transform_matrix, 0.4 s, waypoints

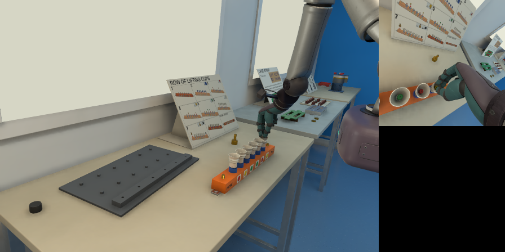R 415 -262 102, 1 0 -100, 74 -67 1, 4, tips 15 37 124, 23 56 125, 6 56 125, -10 40 66, -22 39 60. Base. Camera 129 728 418, 51 -81 -29, -84 -55 6
matrix: 0.672 0.740 0.009 0.415 0.740 -0.672 -0.002 -0.262 0.004 0.008 -1.000 0.102; gripper: 0.004; thumb: 0.015 0.037 0.124; index: 0.023 0.056 0.125; middle: 0.006 0.056 0.125; ring: -0.010 0.040 0.066; little: -0.022 0.039 0.060
base: 0.000 0.000 0.000

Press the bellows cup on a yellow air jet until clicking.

matrix: 0.647 0.763 0.000 0.415 0.763 -0.647 0.002 -0.250 0.001 -0.001 -1.000 0.117; gripper: 0.007; thumb: 0.014 0.036 0.124; index: 0.024 0.059 0.126; middle: 0.007 0.058 0.125; ring: -0.010 0.040 0.067; little: -0.021 0.039 0.060
